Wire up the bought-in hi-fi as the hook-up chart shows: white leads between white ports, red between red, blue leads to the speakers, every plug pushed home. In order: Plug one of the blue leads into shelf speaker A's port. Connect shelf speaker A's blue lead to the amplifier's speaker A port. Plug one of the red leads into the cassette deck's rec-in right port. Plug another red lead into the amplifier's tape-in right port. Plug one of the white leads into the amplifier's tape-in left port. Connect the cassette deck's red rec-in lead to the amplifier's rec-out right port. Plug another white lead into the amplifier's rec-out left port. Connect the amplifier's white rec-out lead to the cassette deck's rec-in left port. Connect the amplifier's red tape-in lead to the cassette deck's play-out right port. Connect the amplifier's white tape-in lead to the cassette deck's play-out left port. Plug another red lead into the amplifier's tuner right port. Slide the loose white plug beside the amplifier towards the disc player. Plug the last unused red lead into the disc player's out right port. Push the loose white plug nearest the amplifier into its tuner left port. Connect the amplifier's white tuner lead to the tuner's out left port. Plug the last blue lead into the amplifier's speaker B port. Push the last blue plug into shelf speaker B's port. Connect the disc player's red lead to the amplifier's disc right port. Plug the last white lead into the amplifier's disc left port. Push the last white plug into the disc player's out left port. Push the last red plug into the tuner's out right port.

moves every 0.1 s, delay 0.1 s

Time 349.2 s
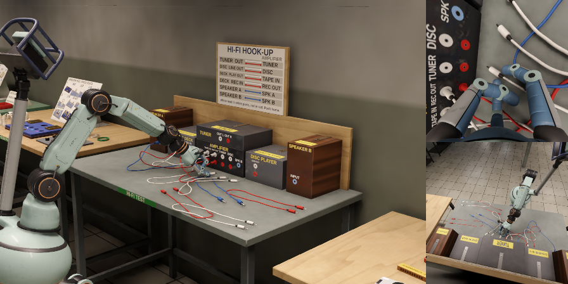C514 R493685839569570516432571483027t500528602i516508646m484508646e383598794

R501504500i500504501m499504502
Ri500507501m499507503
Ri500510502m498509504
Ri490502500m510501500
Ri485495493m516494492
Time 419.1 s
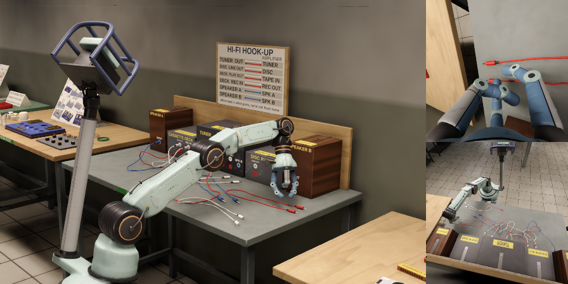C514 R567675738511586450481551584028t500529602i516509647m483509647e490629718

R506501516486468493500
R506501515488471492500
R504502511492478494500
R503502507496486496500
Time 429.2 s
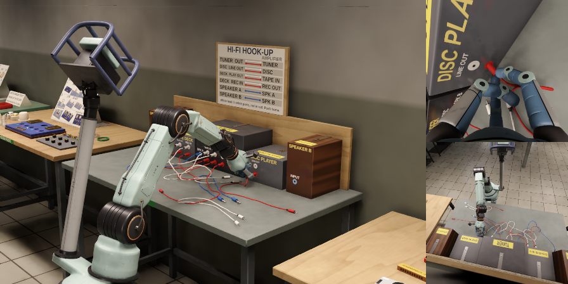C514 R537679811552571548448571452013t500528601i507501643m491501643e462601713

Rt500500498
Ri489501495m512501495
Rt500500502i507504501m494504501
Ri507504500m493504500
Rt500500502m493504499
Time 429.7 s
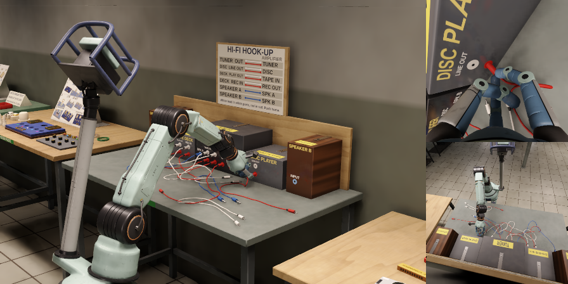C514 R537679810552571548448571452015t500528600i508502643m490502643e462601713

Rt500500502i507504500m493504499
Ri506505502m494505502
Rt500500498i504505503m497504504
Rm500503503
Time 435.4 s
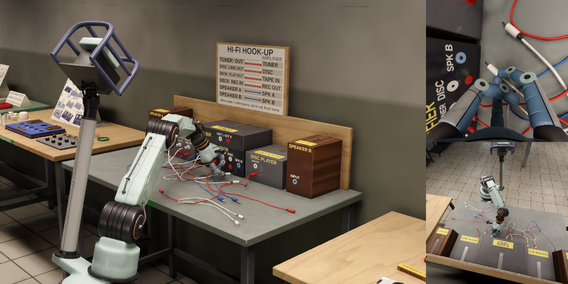C514 R510682828555582516421557478016t500528602i508505645m492506645e453617735

Ri491494495m509494495
Ri486492490m514491490
Rm514493490
Rt500500501i487497492m513497492
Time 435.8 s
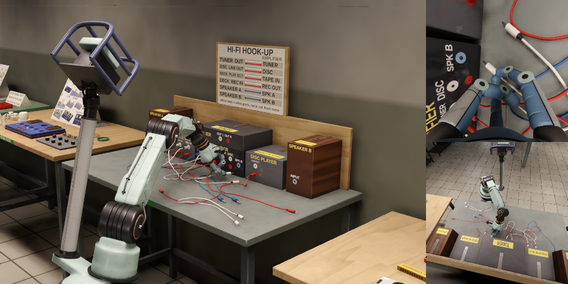C514 R510682828555582516421557478012t500528600i507500643m493500643e453617735

hold
Rt500500502i488500494m512500494
hold
hold
hold
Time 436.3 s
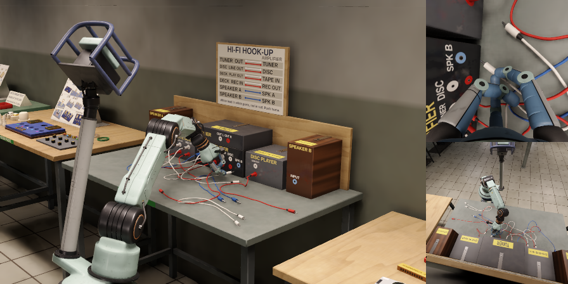C514 R510682828555582516421557478012t500528602i507500643m493500643e453617735

hold
R500494500
R498487501500498500500
R491479504501492500500
R483475508503486501500
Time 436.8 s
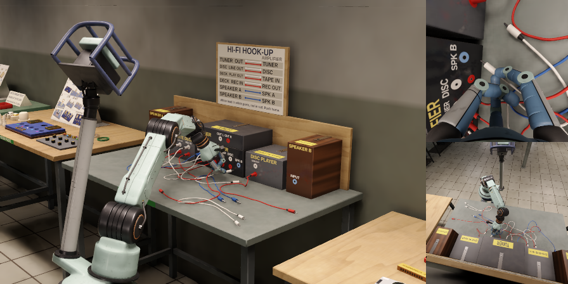C514 R509679828555582517422557476012t500528602i507500643m493500643e452614734

R473476512505478503500
R468479517506472505500
R480487520505476504500
R496497522504483503500
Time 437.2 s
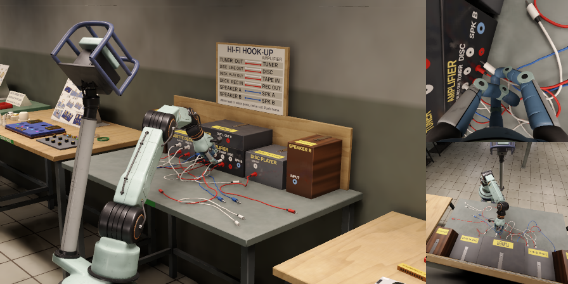C514 R497669835542582539431557455012t500528602i507500643m493500643e451607727

R506504519502491502500
R509505512
R506503506
hold
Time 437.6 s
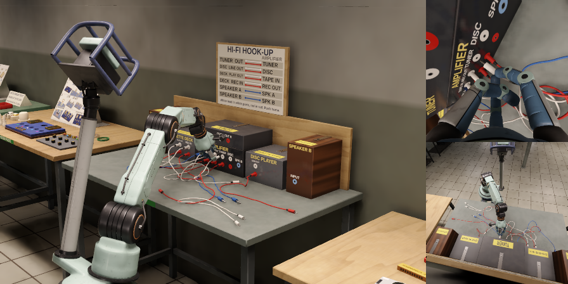C514 R499670842535582545435556449012t500528602i507500643m493500643e453611731

hold
hold
R501501502
R502501504501500500500
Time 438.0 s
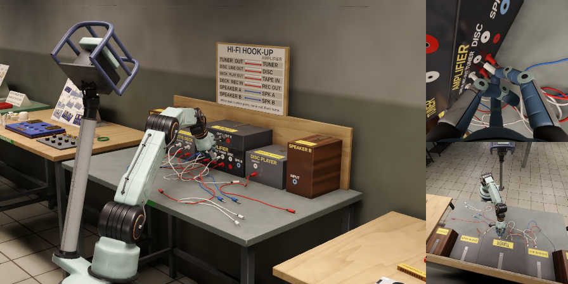C514 R500670842535582546435556449012t500528602i507500643m493500643e453612731

R502502505
R502502505501500499500
R501503504
R500503504
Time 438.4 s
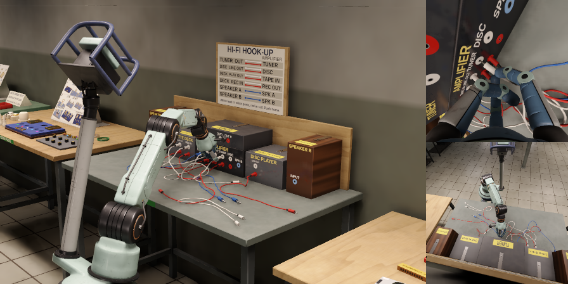C514 R501671844536581547436558450012t500528602i507500643m493500643e453613732

R500503504
R500503503
R500503503
R501502503
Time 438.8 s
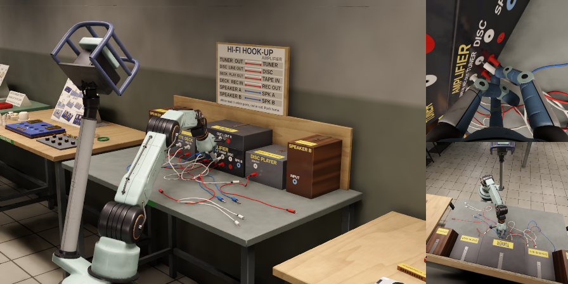C514 R501672846536581547436558450012t500528602i507500643m493500643e453615734

R502497502
R503492501
R502493501
hold
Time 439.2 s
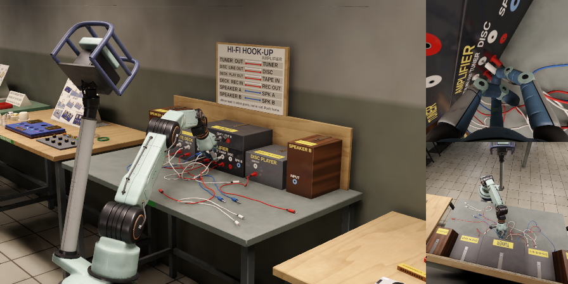C514 R501671846536581547435557450012t500528602i507502644m493502644e454616734

hold
hold
R502498500504500496500
R503498500506501493500
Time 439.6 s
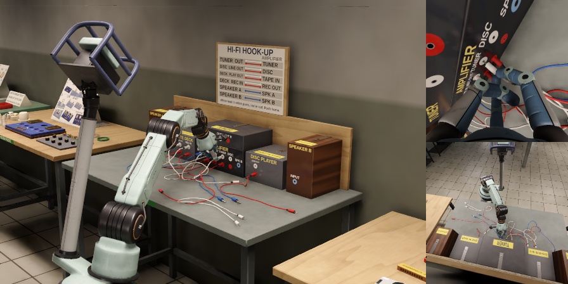C514 R501671847537579548437560451013t500528602i507503644m493503644e453615733

R504496502506501494500
R506496505504500496500
R508496507502500498500
R509496507
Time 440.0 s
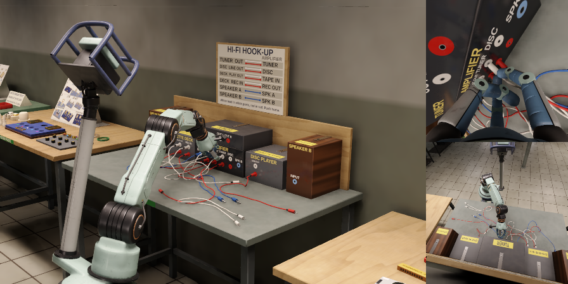C514 R503669848542574552440566455015t500528602i507506645m493506645e453613732

R510497508
R511497509i488491492m512491492
Rt500500498i488491492m512492492
hold
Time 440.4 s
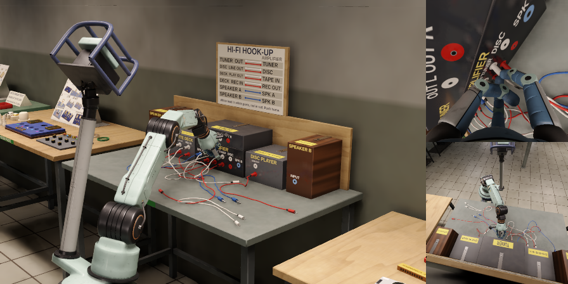C514 R505668849542575552440565454020t500528602i507511645m493510645e454616734

R503502502
R500504499
R497505497
R495505495
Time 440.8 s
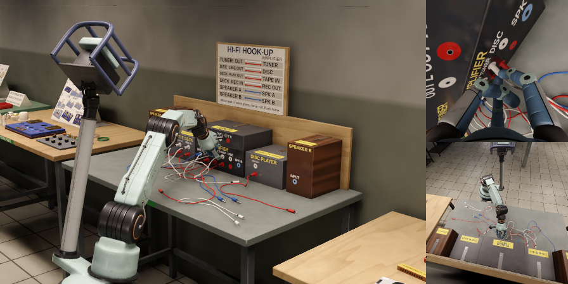C514 R504669848542574552440566455014t500528600i507505644m492505644e453614733

hold
R498500498t500500502i489498494m513499494
Rm513500493
hold
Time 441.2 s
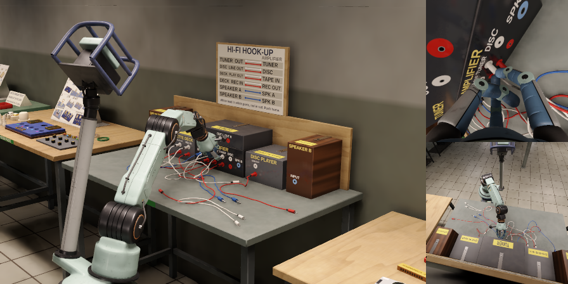C514 R503670848543574552440566455012t500528602i507501644m493501644e453612732

Rt500500498i507504500m493504500
hold
Ri507504499m493504499
Ri509506501m491506501
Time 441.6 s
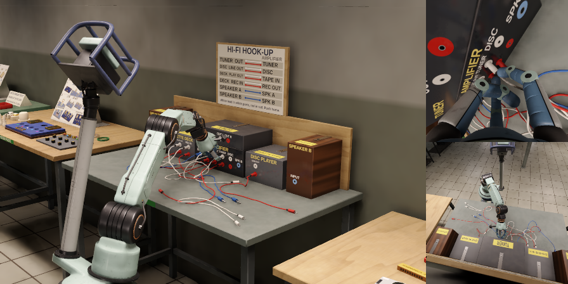C514 R503669847543574552440566455020t500528600i512505643m487505643e453612731

Ri506505502m495505502
Rt500500501i503504503m497504503
Rm500501503
Rt500500502i499500502
Rt500500502i499500501
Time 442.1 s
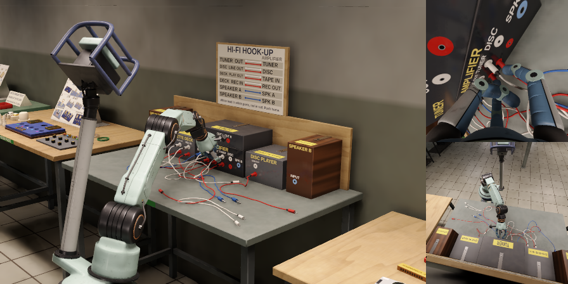C514 R503670847543574552440566455029t500528601i517510646m483509647e453612731

Rm501500500
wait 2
R497496497
R494491493500501500500
R490485485500503500500
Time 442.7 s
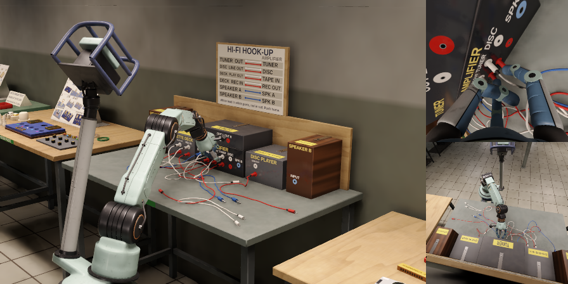C514 R501668846543574552440566455028t500528603i517510647m483509647e452610730

R489484475499505499500
R499495463498513497500
R511509456497520496500
R517516454497524496500
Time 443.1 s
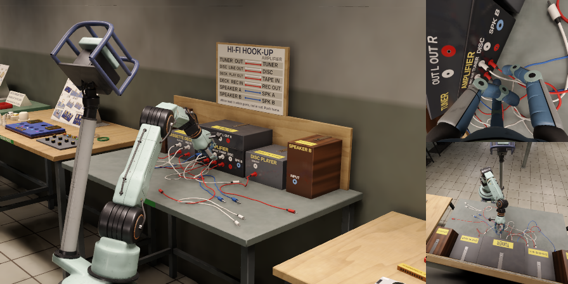C514 R501666831554573542435568465029t500528602i517510647m483509647e449602722

R518518454496524496500
R516518460496521496500
R513517469497517497500
R509514479497512498500
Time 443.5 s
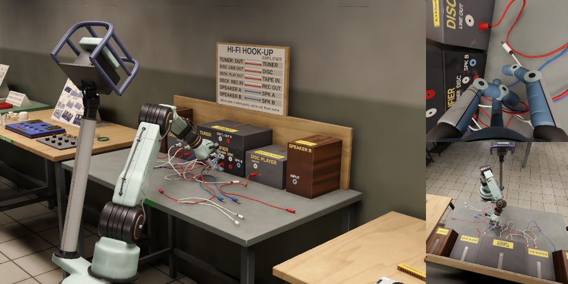C514 R508673813567571520431570483028t500528603i517510647m483509647e449600720

R505509487498507499500
R502505494
hold
R500500500499501500500
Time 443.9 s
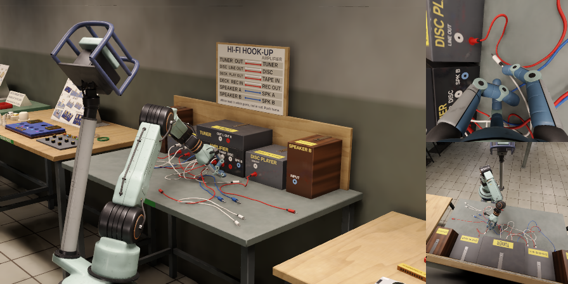C514 R510676809569571515431571486029t500528602i517510647m483509647e449601720

hold
hold
R500506501
R501512502500501500500
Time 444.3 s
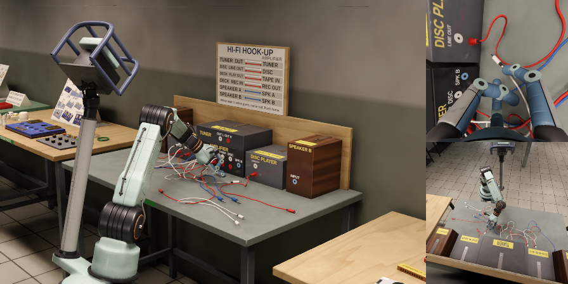C514 R510677809569571514431571486028t500528602i517510647m483509647e449601721

R501519503500502500500
R501522502500502500500
R502519502
R504514501500501500500
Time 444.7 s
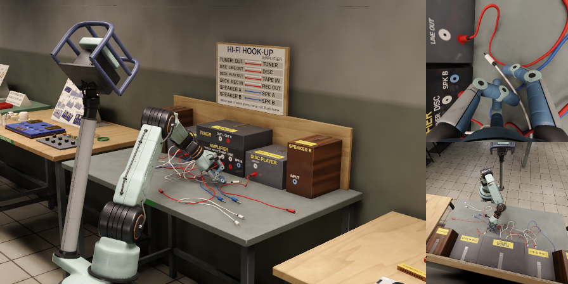C514 R510685810569571512430571487029t500528602i517510647m483509647e450605725

R508507501
R512505502m500502501
R514505502m499505501
R514505502m498508502
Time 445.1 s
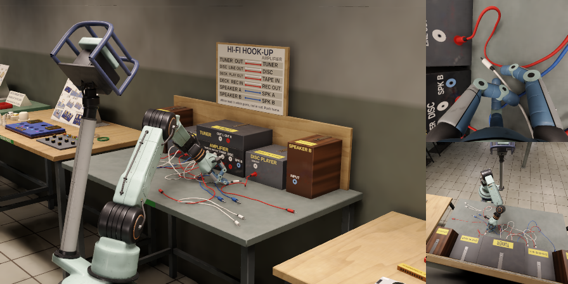C514 R514686811570571512430571488024t500528602i515506645m485507645e452606726

R513505502m496511503
R513505502m494513504
Rm492514505
Rm490514505
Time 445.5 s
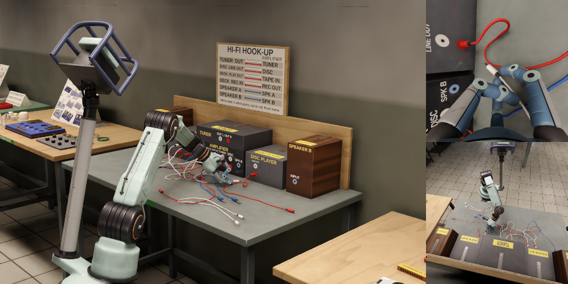C514 R518686811569571512430571488024t500528603i515507645m486509645e453608727

R503506500m489514505
Rm487514505
Rm486513505
R504505502m486512505
R505503503m486511505
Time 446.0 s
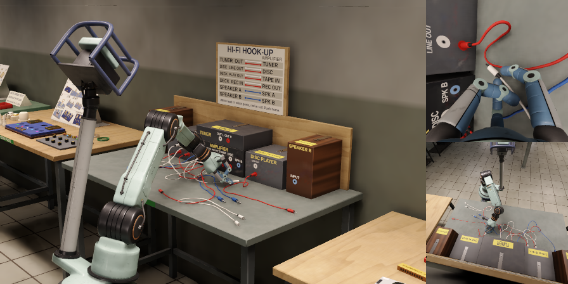C514 R518685811569571512430571488026t500528602i515508646m485510646e453608727

R504505503m486510505
R503507503m487508504
R502508502m489507504
Rm491507504
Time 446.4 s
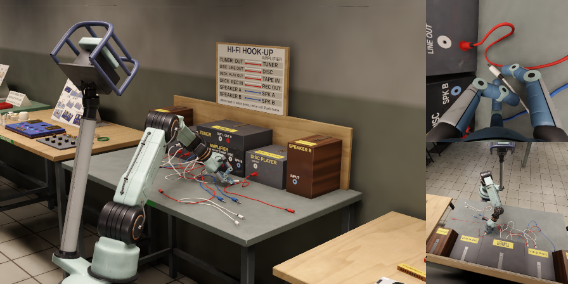C514 R519686812570571512430571488028t500528603i516507646m482508646e454608727

Rm494508504
Rm497510504
Ri492498501m499507503
Ri484494492m500504502
Ri484494492m500503501
Ri485493491m513495495
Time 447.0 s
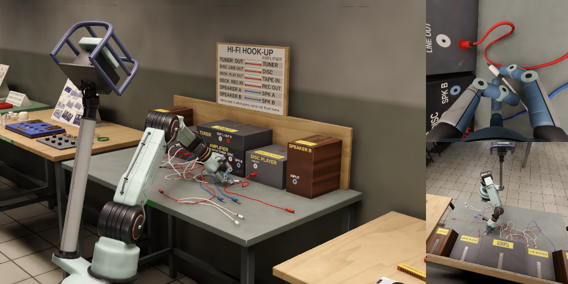C514 R519686812569571513430571488019t500528602i506503643m484506646e454609728

Ri487493489m514496494
R502503500i487493489
Ri486496489m511500496
hold
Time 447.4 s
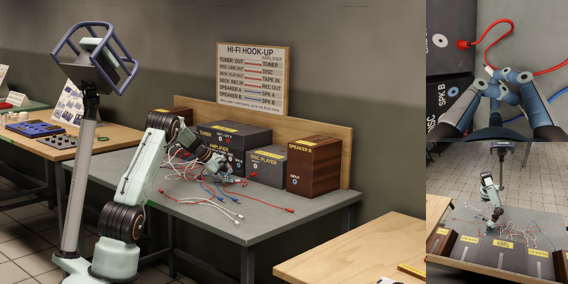C514 R519687812569571512430571488015t500528603i504497639m487501644e454609728

Rt500500498i489498493m510499496
Rt500499497i495501497m509497496
Rm508497496
Rt500500499m505497497
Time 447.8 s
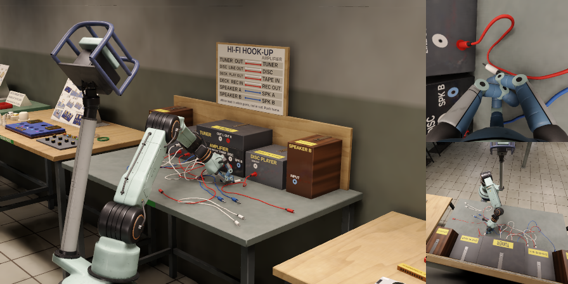C514 R519687812569571512430570488014t500528600i490493629m496502641e454609728

hold
Rt500500501
Rt500500501
Rt500500502i496499496m501499500
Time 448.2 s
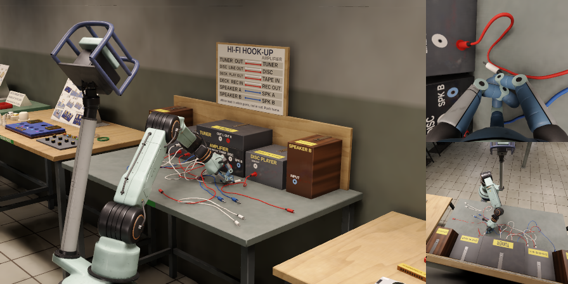C514 R519687812569571512430571488013t500528600i490493628m497502641e454609728

Ri509507510m487507505
Ri512508511
Rt500500499i512508511m488507505
Ri513509511m485508506
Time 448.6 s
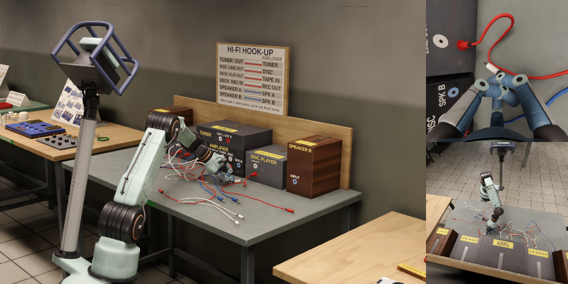C514 R519687812570571512430571488014t500528602i495495634m491505643e454609728

Ri513510509m484509506
Ri513510508m485511506
Ri513511508m487514505
Rt500500501i513513508m489517505
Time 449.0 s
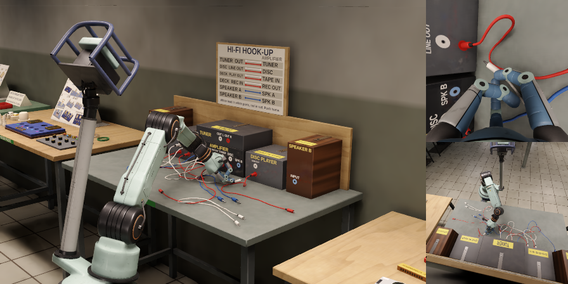C514 R519686812570571512430571488019t500528600i505501641m482506646e454609728

Ri512514507m492520504
Rt500500502i512515507m494519503
Ri512515507m496518503
Ri512515506m499516502
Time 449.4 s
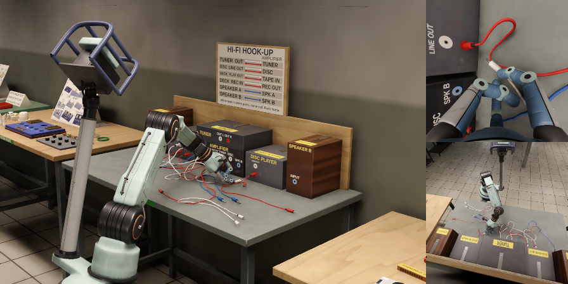C514 R519685812570570513431571489024t500528602i508505643m481510647e454608727

Rt500500498i513514506m501515502
Ri513513506m503513501
Ri514512506m505512501
R501507499i515511506m506511500
R500500499i515510506m506509499
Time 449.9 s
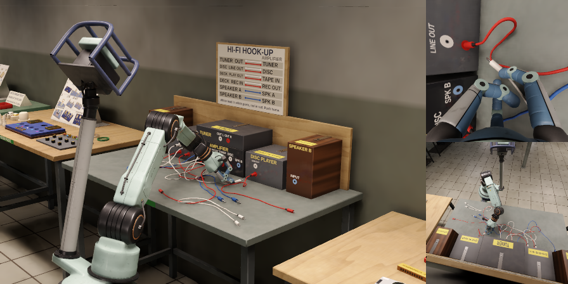C514 R519685813570570513431571489024t500528600i510507643m484511647e454608727

R497492498499500500500t500500501i516509506m504507499
R489483497i513506504m499501499
R481479496t500500502i499497500m495494500
R481485496i493495498m495493501
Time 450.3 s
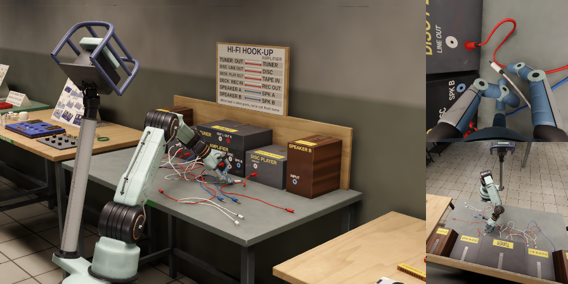C514 R516680812570570512431571488037t500528601i526516650m488517646e451605724

R486493498i491494497m497495500
R493497499m499497500
Ri497498499
hold
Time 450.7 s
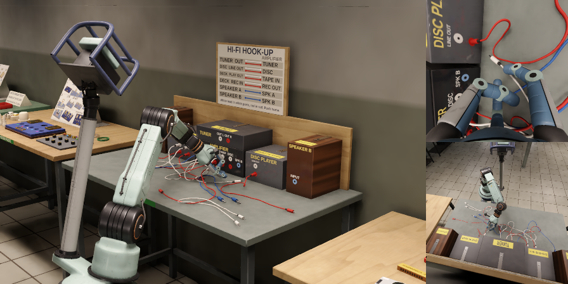C514 R511677811570570512431571488029t500528602i518510647m483510646e450603723

hold
R502501501499499504500
R505503502498498509500
R509505503496497516500
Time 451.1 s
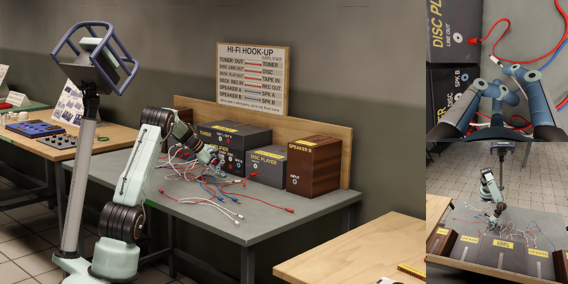C514 R511677811567573512428568487028t500528602i517510647m483510646e451604723

R511506504495496523500
R513507506495495526500
R512510506495494524500
R508512505496495516500
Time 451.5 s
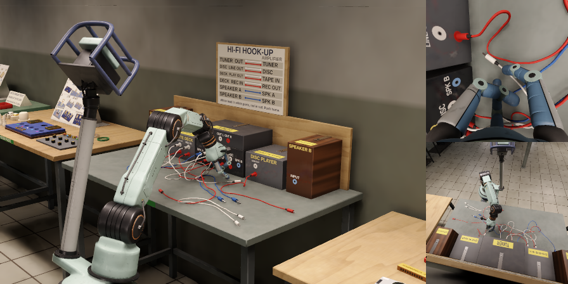C514 R515680813539592509411540478028t500528602i517510647m483510646e459613729

R504513503498498507500
R501512501500500502500
R501510501
R502505503
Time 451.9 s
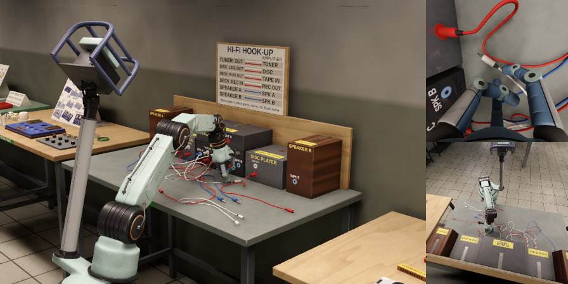C514 R516685814529595508408530475028t500528602i517509646m483510646e462617731

R504504508
R504504513i500502501m499500501
R502503514m498501502
R500498512501500497500i501504502m496501503
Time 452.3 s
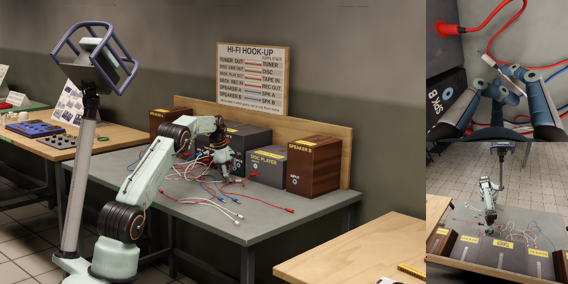C514 R518686818528596508408530475027t500528602i516508646m485509646e463623735

R498493509502500493500i501505502m495502503
R493486502503503486500m496502502
R488480496505507479500i500499499m500500499
R482482494506509476500i500497499m502499498
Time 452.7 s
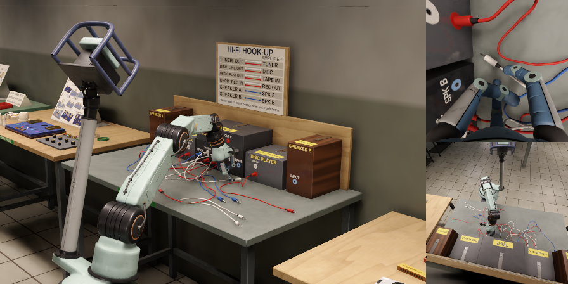C514 R516681820543590510413544479032t500528602i517513648m480511649e457615732

R480489495505510476500m503499498
R484494497503508482500
R490496499501505489500
R496498499500503495500
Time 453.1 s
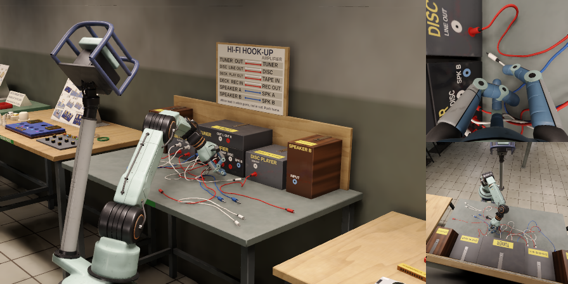C514 R510676818568573508428569492029t500528602i517510647m483510647e449610731

hold
hold
R500500500500500500500
hold
R504503500500498502500
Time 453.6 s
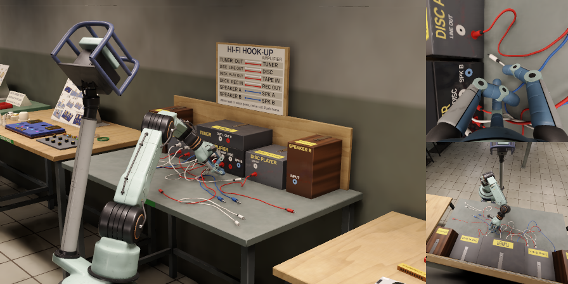C514 R509676818570571507430571493029t500528602i517510647m483510647e449610731

R510506501500495504500
R520511501499491508500
R526516500498489510500
R524518500498490509500
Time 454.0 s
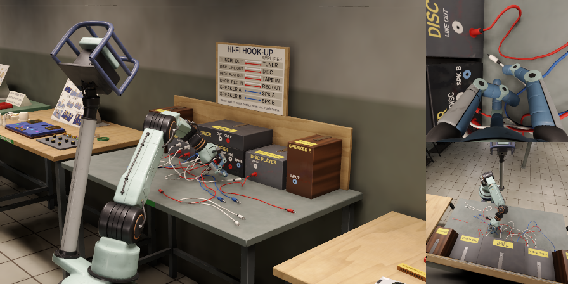C514 R515680818563577512425564485029t500528602i517510647m483510647e454611730

R518518501499492507500
R509515501
R503512500500499501500
R502511501i501502501
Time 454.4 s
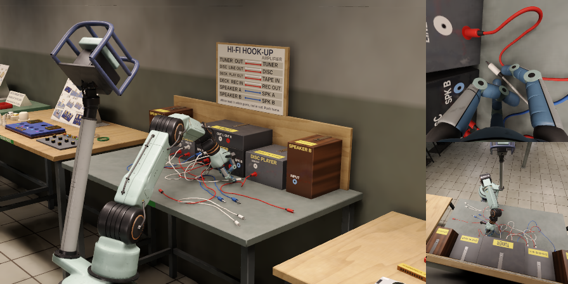C514 R521685819556581517422558478026t500528602i516507645m483508646e457612730

Rm500504501
Rm500507502
Rm499510503
Ri491499500m501507502
Ri484495491m501504501
